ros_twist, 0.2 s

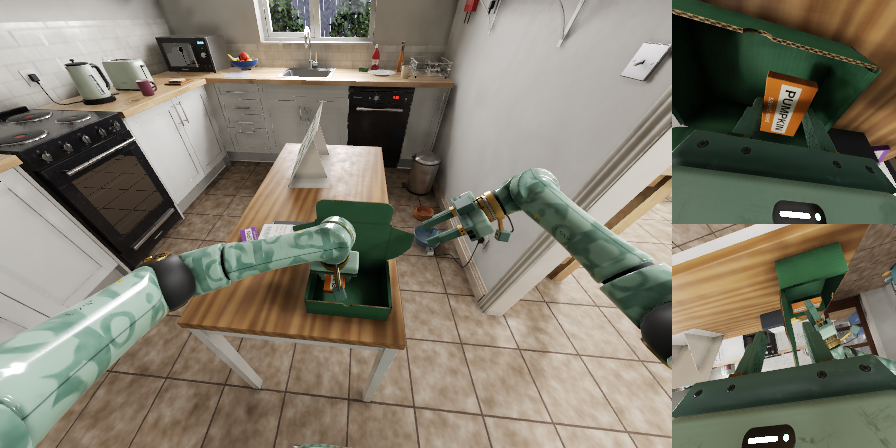R 576 -190 195, -1 76 -65, -100 1 3, 50. L 505 43 74, 25 1 -97, 0 100 1, 54. Base. Camera 158 8 595, 73 7 -68, 10 -100 0

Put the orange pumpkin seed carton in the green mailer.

right_twist: {linear: {x: 0.000, y: 0.000, z: 0.000}, angular: {x: 0.00, y: 0.00, z: 0.00}}
right_gripper: {position: 0.050}
left_twist: {linear: {x: 0.000, y: -0.001, z: -0.140}, angular: {x: 0.00, y: 0.00, z: 0.00}}
left_gripper: {position: 0.051}
cmd_vel: {linear: {x: 0.000, y: 0.000}, angular: {z: 0.00}}
